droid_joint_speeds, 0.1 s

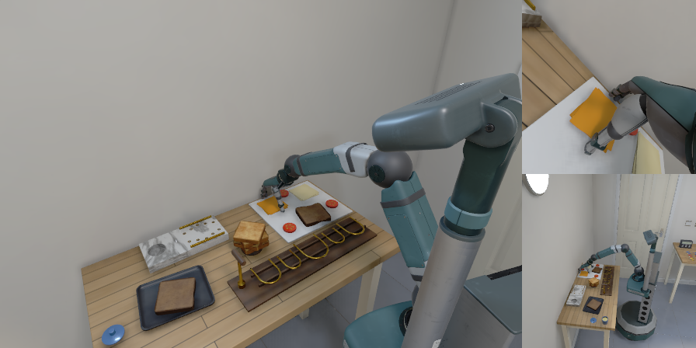R joints -20 27 92 24 -2, 650 231 23, 3 -2 -100, 93 37 2, 96, tips 15 -11 123, 21 105 124, 4 105 125. Torso joints 456. Camera -306 504 731, 84 -20 -50, -26 -96 -4

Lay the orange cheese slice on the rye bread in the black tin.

[0.00, 0.00, 0.00, 0.00, 0.00, 0.00, 0.000, 0.076, 0.004, 0.000, -0.070, 0.003, 0.000, -0.066, 0.000, 0.000]
